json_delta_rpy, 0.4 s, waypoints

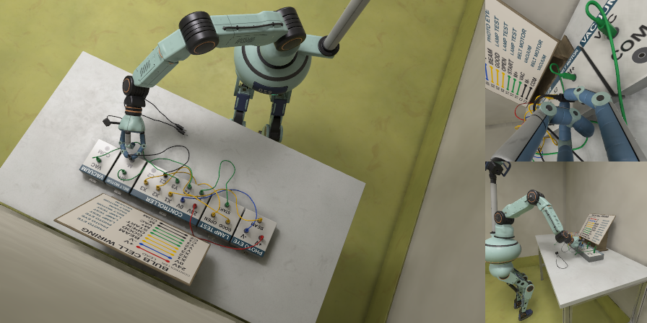R 450 -509 94, 90 0 -44, -44 12 -89, 18, tips 0 29 101, 8 1 142, -14 5 144. Base. Camera 889 -211 1531, -31 8 -95, -9 99 11

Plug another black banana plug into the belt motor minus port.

{"arm": {"position": {"x": -1.1, "y": 0.6, "z": -1.5}, "rotation": {"roll": -0.1, "pitch": 0.0, "yaw": -0.1}, "grip": 0.02, "thumb": {"thumb_x": 0.0, "thumb_y": -0.1, "thumb_z": 0.0}, "index": {"index_x": -9.1, "index_y": 1.6, "index_z": -4.3}, "middle": {"middle_x": 10.7, "middle_y": -3.8, "middle_z": -5.0}}}
